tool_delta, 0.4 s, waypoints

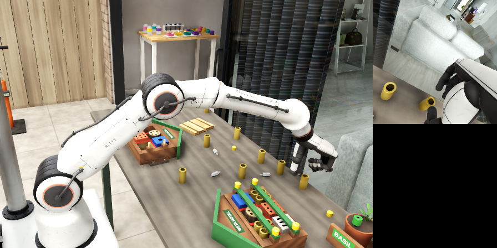R 455 656 975, 0 100 0, 93 0 36, 26, tips 23 33 154, 23 100 156, 9 62 106, -14 57 94, -30 55 84. Base. Camera 720, 2 44 90, 100 -4 0

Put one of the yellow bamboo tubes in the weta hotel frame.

R500499512499500500493t501506500i501495500m500500500r500500500l501500500
